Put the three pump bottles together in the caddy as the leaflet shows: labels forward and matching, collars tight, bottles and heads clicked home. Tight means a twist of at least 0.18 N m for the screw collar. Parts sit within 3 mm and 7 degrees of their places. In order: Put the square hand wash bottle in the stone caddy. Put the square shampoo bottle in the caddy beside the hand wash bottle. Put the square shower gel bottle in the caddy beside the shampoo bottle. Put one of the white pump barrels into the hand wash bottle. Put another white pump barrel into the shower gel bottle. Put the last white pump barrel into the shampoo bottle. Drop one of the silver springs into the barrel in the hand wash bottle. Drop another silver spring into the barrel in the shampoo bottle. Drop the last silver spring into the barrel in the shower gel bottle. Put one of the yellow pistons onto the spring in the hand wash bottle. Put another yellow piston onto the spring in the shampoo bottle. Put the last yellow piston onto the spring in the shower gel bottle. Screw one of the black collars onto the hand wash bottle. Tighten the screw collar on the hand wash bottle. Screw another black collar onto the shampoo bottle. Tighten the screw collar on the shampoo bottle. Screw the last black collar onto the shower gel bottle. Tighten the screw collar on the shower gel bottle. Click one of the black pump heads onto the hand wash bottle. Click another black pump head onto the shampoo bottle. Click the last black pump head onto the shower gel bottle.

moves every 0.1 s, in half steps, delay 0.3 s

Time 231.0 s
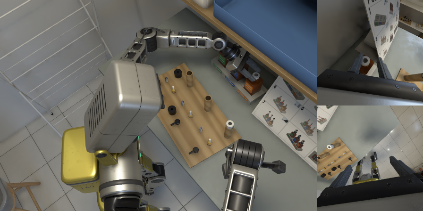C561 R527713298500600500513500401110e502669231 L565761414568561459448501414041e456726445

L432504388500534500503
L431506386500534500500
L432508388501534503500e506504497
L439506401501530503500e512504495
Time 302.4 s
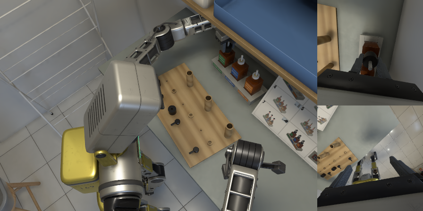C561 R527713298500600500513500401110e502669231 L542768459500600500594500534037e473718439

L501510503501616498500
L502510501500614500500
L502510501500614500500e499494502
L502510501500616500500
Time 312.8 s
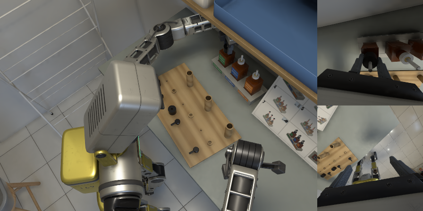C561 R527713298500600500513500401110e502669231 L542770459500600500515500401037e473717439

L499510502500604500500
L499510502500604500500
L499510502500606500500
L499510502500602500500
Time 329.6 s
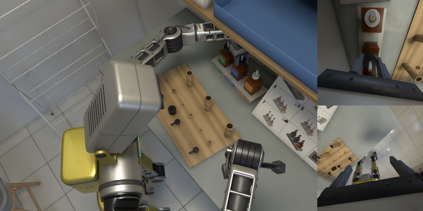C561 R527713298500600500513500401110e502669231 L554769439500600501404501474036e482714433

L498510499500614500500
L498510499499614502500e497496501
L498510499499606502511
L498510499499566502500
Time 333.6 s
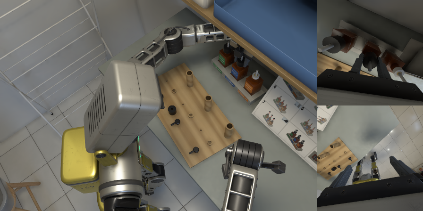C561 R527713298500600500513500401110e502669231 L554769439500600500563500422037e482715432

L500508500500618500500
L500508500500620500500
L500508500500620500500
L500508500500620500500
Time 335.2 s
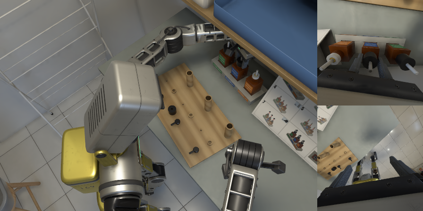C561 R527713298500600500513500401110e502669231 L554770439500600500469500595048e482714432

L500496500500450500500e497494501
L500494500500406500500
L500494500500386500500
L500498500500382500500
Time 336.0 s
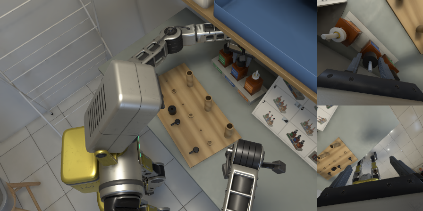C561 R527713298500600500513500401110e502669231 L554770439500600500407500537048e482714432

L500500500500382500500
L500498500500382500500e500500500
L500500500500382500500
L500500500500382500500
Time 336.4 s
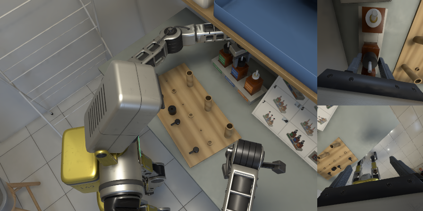C561 R527713298500600500513500401110e502669231 L554770439500600500413500451048e482715433

L500502500500382500500e503500499
L500502500500382500500
L500500500500382500500
L500500500500382500500
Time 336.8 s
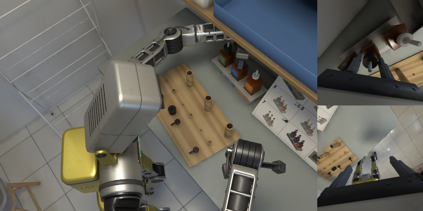C561 R527713298500600500513500401110e502669231 L554770439500600500484500401048e482715433

L500500500500382500500e500496500
L500500500500390500475
L500498500498430499500
L500500500
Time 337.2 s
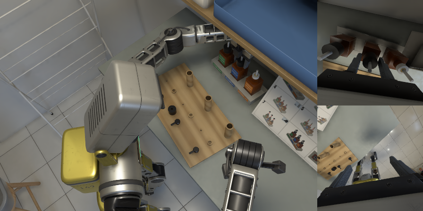C561 R527713298500600500513500401110e502669231 L554770439500600501567500425048e482716432

L500500500500496500500
hold
hold
L500504500500546500500
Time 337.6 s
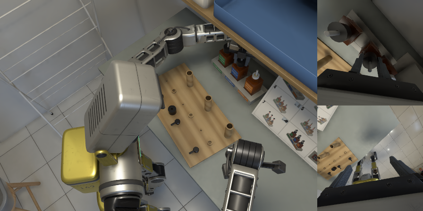C561 R527713298500600500513500401110e502669231 L554770439500600500591500459037e482715432

L500508500500590500500
L500508500500606500500
L500508500500606500500
L500508500500606500500
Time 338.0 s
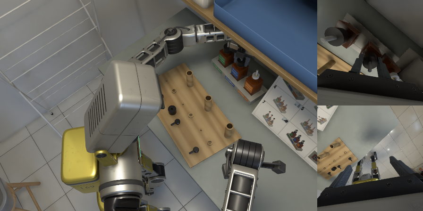C561 R527713298500600500513500401110e502669231 L554770439500600500580500440037e482715432

L500508500500608500500e499496502
L500508500500608500500e496494503
L499508502500608500500
L499508502500608500500
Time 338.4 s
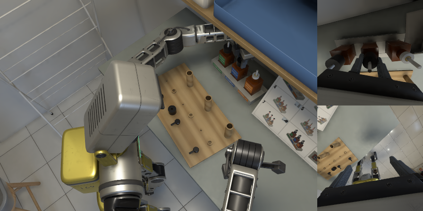C561 R527713298500600500513500401110e502669231 L554770439500600500513500401037e482716432

L499508502500606500500
L499508502500606500500
L500508500500608500500
L499508502500608500500e499496502
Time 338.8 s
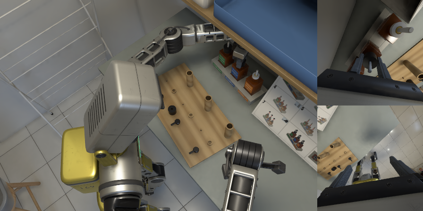C561 R527713298500600500513500401110e502669231 L554770439501600500437500422037e482715433

L499508502500604500500e499496502
L499508502502590501500e502496501
L499508502502574501500
L499508502500560500500
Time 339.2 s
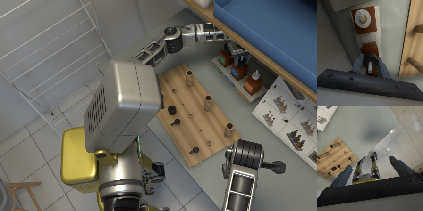C561 R527713298500600500513500401110e502669231 L554770439501600500400500491037e482714433

L499508502500550500500
L499508502502544501500
L499508502502540501500
L499508502500526500500
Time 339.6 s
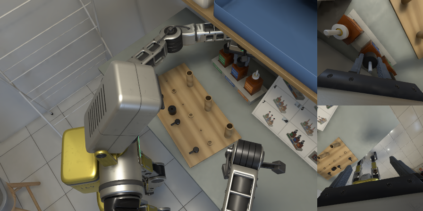C561 R527713298500600500513500401110e502669231 L554770439500600500409500542037e482714433

hold
L500508500502506501500
hold
hold
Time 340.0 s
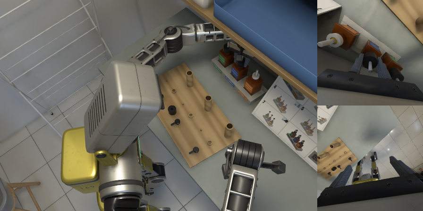C561 R527713298500600500513500401110e502669231 L554770439500600500420501560037e482714433

L500502500500500500500
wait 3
L502502501500500500514
hold
hold
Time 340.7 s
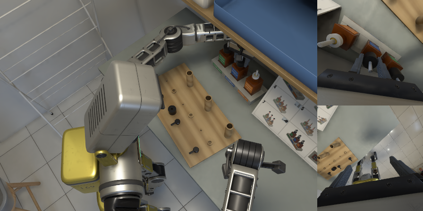C561 R527713298500600500513500401110e502669231 L554770439500600500420500560037e482714433

hold
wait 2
L498482499500504500500
L497468498
L492464493500498500500
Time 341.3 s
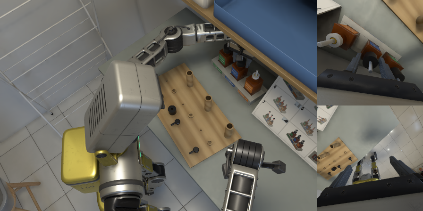C561 R527713298500600500513500401110e502669231 L555770439500600500420500560051e482714433

L483470486500490500500
L465484473499478502500
L442500460499466502505
L419522452500454500500
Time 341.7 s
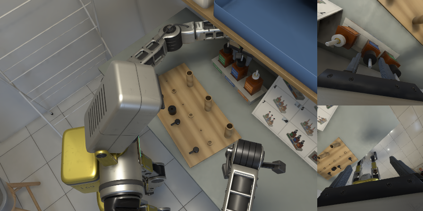C561 R527713298500600500513500401110e502669231 L554765438500600500421500561051e481712434

L405542449500442500503
L401566451502434501500e423514535
L404580455502430501500e432512526
L402576454502430501500e438510520
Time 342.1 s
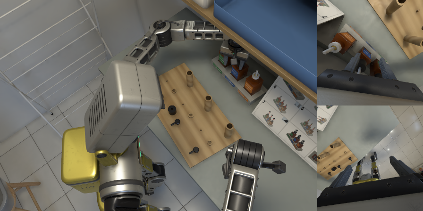C561 R527713298500600500513500401110e502669231 L542765430501600500408500540056e470713441

L398566452500434500500e440506517
L392548448500442500500
L385534444497448501500
L385522444497454501500
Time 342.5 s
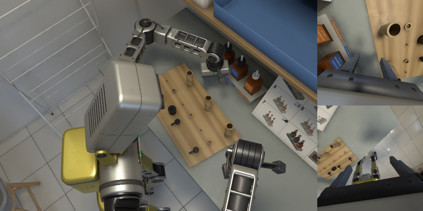C561 R527713298500600500513500401110e502669231 L520780420500600502401500490059e455716448

L387516448498458499500
L400512453498464499500
L419508461497472501500
L442506472497480501500
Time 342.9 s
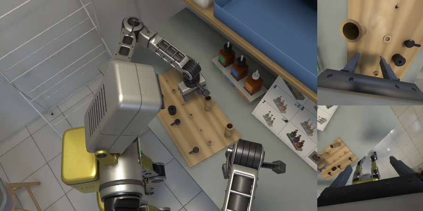C561 R527713298500600500513500401110e502669231 L496788408500600502412501452059e441715450

L462504481499488502500
L482502492499494502500
L495502497
hold
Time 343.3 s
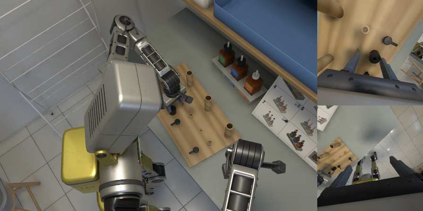C561 R527713298500600500513500401110e502669231 L478790399501600500425501434059e433712451

hold
hold
hold
hold
hold
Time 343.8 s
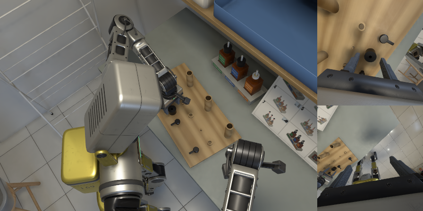C561 R527713298500600500513500401110e502669231 L475790398500600500427500432059e432712451

L497516501
L496534500501500498500
L497540501
L500534500
L500518500
hold
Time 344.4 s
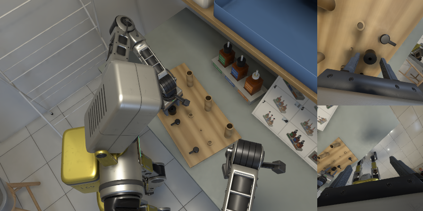C561 R527713298500600500513500401110e502669231 L475795398500600500427500432059e433713451

hold
L500500500500500500464
hold
hold
hold
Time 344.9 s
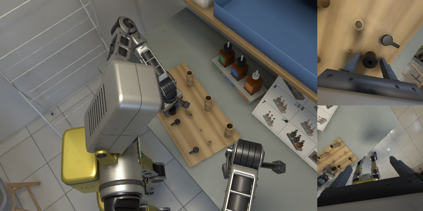C561 R527713298500600500513500401110e502669231 L475798398501600500427501432059e434715451

hold
hold
L503490502500496500500
L512480507502490501500
L530476517501478503500
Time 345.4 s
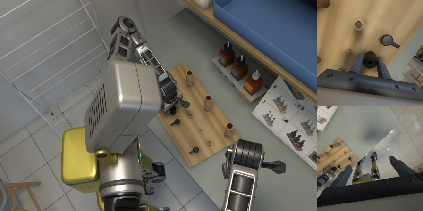C561 R527713298500600500513500401110e502669231 L475799398501600500427501432037e434715451

L545476526501464503500
L563470535503448504500
L577462543504434505500
L587454545503422504500
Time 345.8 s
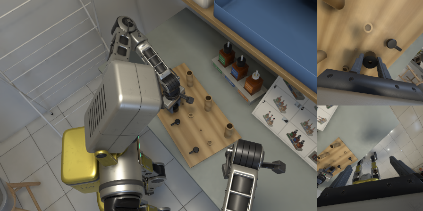C561 R527713298500600500513500401110e502669231 L479794401499600501436500423037e434714451

L588450543501414503500e544498495
L584450538500410500500
L578452533502408497500
L570454526502408497500
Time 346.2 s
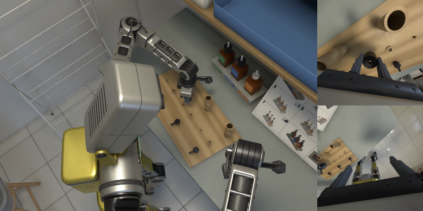C561 R527713298500600500513500401110e502669231 L496786410495600501484500401037e440715450

L571456521502408497500
L574460516502408497500
L578460512505408496500
L585462509504408497500e566494477
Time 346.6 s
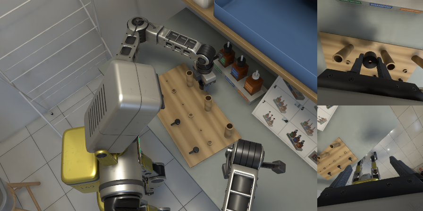C561 R527713298500600500513500401110e502669231 L513775417496600499551501414037e449715449

L589464509501408498500
L592466508501408498500
L593466506503410499500
L590466507503410499500
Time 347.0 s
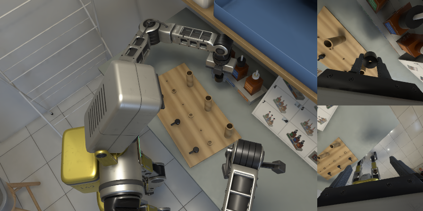C561 R527713298500600500513500401110e502669231 L531766419499600499595501467037e462715445

L584466506503414499500
L572470506503424499500
L559474506503438499500
L540482506503456499500
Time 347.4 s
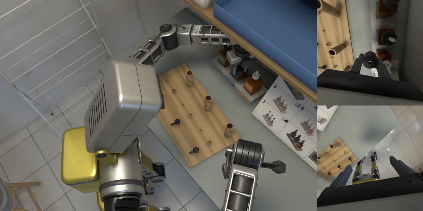C561 R527713298500600500513500401110e502669231 L551759421499600499594501535037e479714436

L525490505501472498500
L512496502501486498500
hold
hold
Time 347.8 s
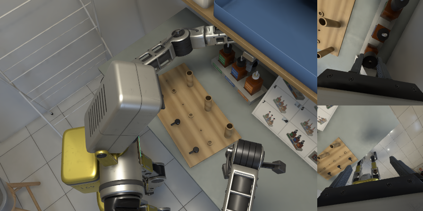C561 R527713298500600500513500401110e502669231 L562754422499600500571501570037e491710425

L500500500500500500500
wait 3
L509504492
L520510484
L521520482
